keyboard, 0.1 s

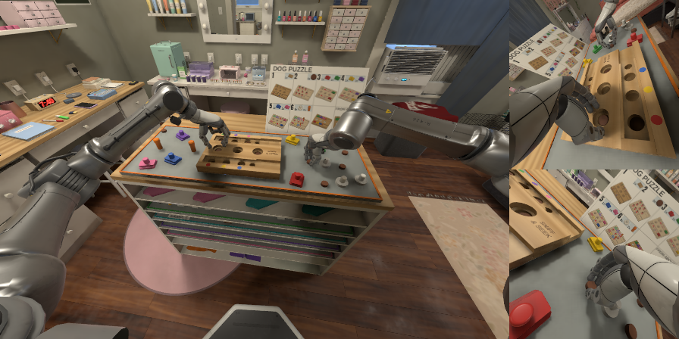R 216 434 491, -1 100 4, -8 -4 100, 14, tips 16 37 133, 26 67 134, 6 67 134, -11 45 63. L -148 397 548, 4 100 1, -93 4 -36, 37, tips 14 -22 134, 25 -76 135, 7 -75 135, -11 -43 69. Camera 1323, 0 70 71, 100 0 0

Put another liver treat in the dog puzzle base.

R> a1 r4 x14 ring 0 1 -1 L> a2 r3 w1 x3
